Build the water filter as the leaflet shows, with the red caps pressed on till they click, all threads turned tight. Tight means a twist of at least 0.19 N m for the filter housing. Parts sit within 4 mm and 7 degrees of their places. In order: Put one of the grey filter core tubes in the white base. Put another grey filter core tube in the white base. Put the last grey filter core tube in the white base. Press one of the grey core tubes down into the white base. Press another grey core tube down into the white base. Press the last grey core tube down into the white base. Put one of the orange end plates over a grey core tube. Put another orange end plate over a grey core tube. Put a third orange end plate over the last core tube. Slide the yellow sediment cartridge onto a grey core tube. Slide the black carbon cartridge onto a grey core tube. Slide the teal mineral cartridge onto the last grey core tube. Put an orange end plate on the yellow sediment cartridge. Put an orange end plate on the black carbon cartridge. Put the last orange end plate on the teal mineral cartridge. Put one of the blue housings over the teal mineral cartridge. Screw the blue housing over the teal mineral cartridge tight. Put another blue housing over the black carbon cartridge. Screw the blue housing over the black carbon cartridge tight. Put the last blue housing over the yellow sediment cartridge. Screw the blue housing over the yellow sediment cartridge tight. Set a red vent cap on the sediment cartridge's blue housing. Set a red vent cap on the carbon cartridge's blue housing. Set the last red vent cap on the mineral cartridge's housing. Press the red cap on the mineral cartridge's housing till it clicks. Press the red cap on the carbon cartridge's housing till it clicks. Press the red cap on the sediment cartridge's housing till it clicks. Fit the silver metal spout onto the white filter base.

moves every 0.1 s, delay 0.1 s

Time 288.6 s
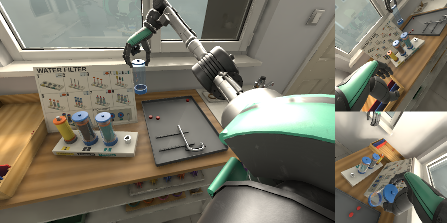C540 R468559395500600501405500470049t515515624i523579625m506579625r490542556l478542551e532540339 L388573280501600499484499401050t515486624i521421625m504421625r488420622l473418609e391515175 E455537

R453488467500484500500
R453489467500488500500e469489493
R452490467500493500500e474492492
R452493467
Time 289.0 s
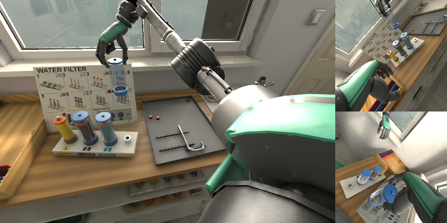C540 R448554382499600501413500450049t515515624i523579625m506579625r490542556l478542551e517536337 L388573280501600499484499401050t515486624i521421625m504421625r488420622l473418609e391515175 E455537

R452495467
R452496467
R452498467
R452499467
